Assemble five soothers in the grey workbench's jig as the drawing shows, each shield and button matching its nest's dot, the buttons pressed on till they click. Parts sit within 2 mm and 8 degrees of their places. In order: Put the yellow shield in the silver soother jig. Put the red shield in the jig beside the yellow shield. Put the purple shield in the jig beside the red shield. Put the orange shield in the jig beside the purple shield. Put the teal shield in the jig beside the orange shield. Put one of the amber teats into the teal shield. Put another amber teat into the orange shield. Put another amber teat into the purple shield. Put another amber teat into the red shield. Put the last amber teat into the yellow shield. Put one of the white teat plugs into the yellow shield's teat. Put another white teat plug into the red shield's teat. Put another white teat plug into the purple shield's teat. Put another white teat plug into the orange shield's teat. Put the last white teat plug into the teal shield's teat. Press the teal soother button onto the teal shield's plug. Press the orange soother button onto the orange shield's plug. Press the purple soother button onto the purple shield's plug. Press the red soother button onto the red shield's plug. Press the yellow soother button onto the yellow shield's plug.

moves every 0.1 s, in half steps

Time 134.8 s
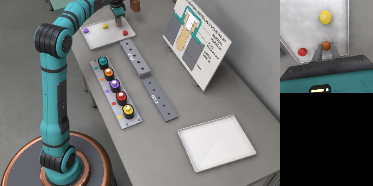C551 R459787606500600500460500592027

R499452494
R498428488
R496412468
R493406440
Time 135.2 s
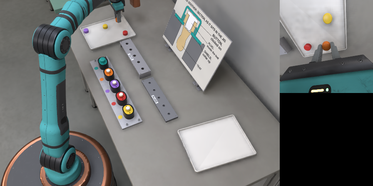C551 R459777604500600500460500592027

R491418410
R490442384
R490466370
R488484362
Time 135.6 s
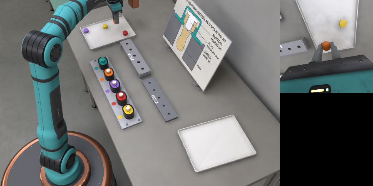C551 R458768589500600500460500592027

R487492358
R487496358
R487498358
R487498358
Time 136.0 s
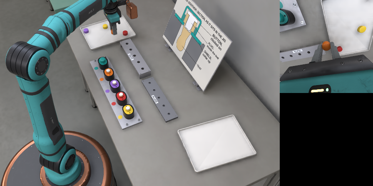C551 R456767564500600500461500592027

R487498358
R487498358
R487498358
R487498358
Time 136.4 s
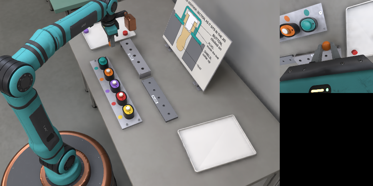C551 R454768541500600500460500592027

R487498358
R487500358
R486504364
R488512374
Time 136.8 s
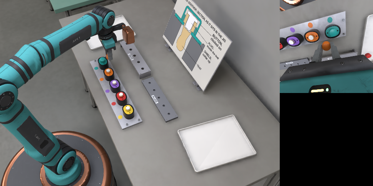C551 R452768519500600500460499592027

R491518398
R493526428
R494524458
R496516480
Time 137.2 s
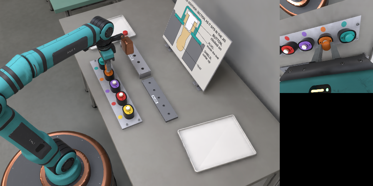C551 R451772507500600500460500592027

hold
hold
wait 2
R500504498
R498508498
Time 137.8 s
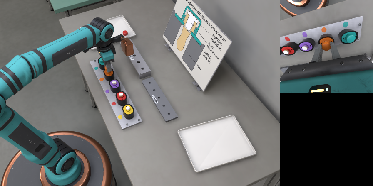C551 R451773507500600500460500592027

R498512498
R498512498
R498514498
R500514498
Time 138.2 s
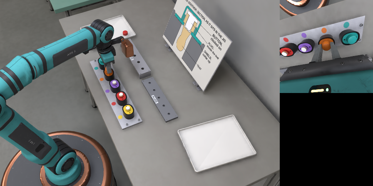C551 R451775507500600500460500592027

R498514498
R498514500
R498514500
R498514500
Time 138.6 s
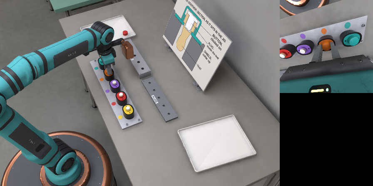C551 R451778507500600500460500592027

R500512498
R500514498
R498514498
R498512498
R498506498
R498502498
R498500498
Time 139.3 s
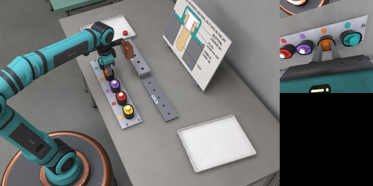C551 R451778507500600500460500592027

R498498498
hold
hold
R498498498500500500513
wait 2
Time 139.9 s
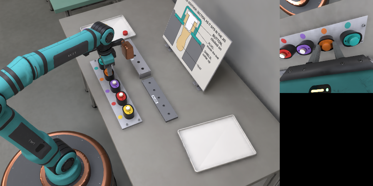C551 R451778507500600500460500592040

hold
R498496500
R498480500
R497462505
R485450529
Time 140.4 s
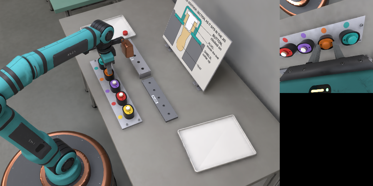C551 R451774507500600500460500592040

R471452562
R459464593
R450478613
R444488625
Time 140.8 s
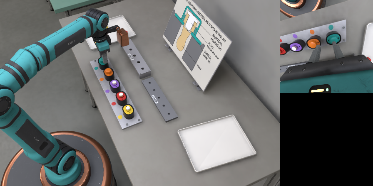C551 R445769522500600499460501592040

R443494627
R441498629502500500500
R441498629
R441500629
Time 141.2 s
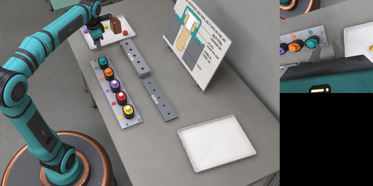C551 R436769542501600500460501592040

R443500629
R443500629
R443498629
R443498629
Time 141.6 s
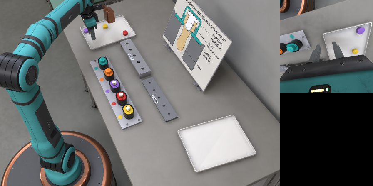C551 R427769563501600500460501592040

R443500629
R443506627
R444514625
R449530609
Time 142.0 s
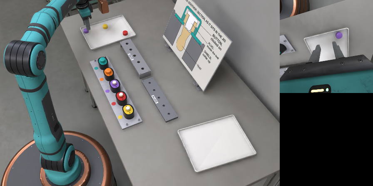C551 R419770581501600500460501592040

R458546591
R471552560
R482548536
R490534514
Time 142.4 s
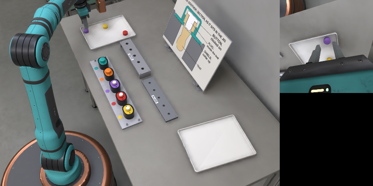C551 R414778594501600500460501592040

hold
hold
hold
hold
R500510498
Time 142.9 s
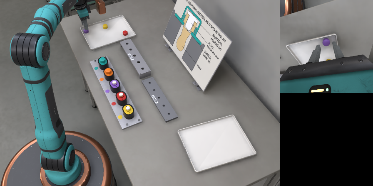C551 R414780594500600500460500592040

R500522498
R500532498
R498532498
R498526498
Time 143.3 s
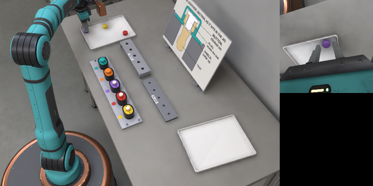C551 R414785594500600500460500592040

R498520498
R500512498
hold
hold
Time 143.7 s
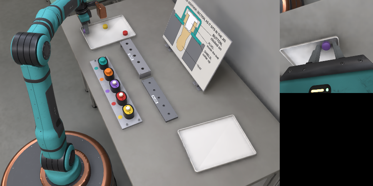C551 R414787594500600500460500592040

hold
R498498498500500500460
hold
hold
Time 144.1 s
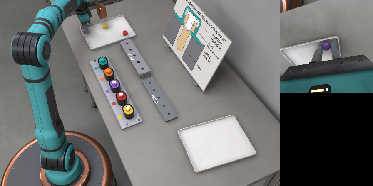C551 R414788594500600500460500592027

hold
R498496498
R498482498
R499464496
R502436489
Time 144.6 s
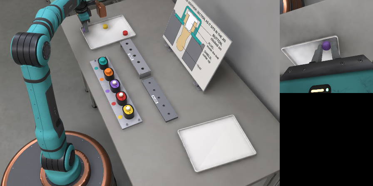C551 R414785594500600500460500592027

R506414480
R518404454
R529410425
R541432396
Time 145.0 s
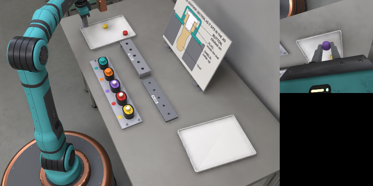C551 R417771587500600500460500592027

R550458379
R553478370
R556490365
R556496365
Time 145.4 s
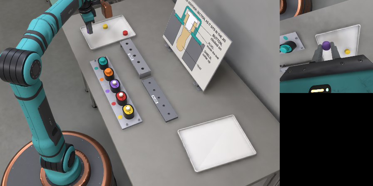C551 R426767566500600501460499592027

R556498363
R556498365
R556498363
R556498363
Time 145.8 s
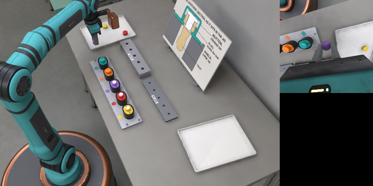C551 R435767545500600501460499592027

R556498363
R556498363
R556498365
R556498365
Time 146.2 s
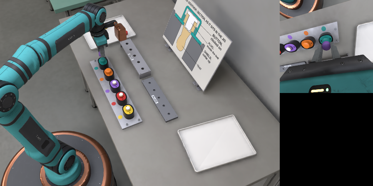C551 R444767523500600501460499592027

R556498365
R556500363
R556502365
R552508374
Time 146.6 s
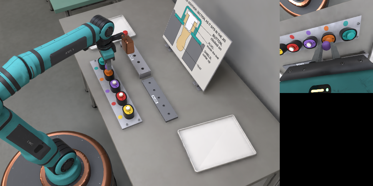C551 R453767502499600501460499592027

R546516389
R535524416
R524528443
R512522469
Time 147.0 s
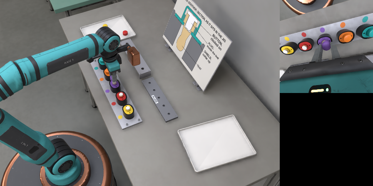C551 R459771489500600501460499592027

hold
hold
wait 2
R498502500
R498506500
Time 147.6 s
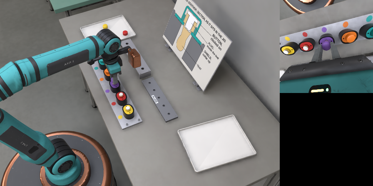C551 R460773488500600500460500592027

R498510498
R498512498
R498514498
R498514500
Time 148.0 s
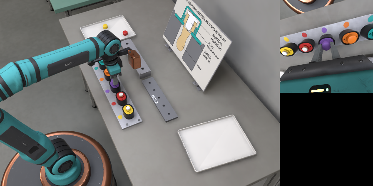C551 R460774488500600500460500592027

R498514500
R498512500
R498512498
R498514498
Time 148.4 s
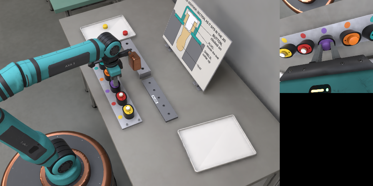C551 R460777488500600500460500592027

R498514498
R498514498
R498516498
R498514498
R498510498
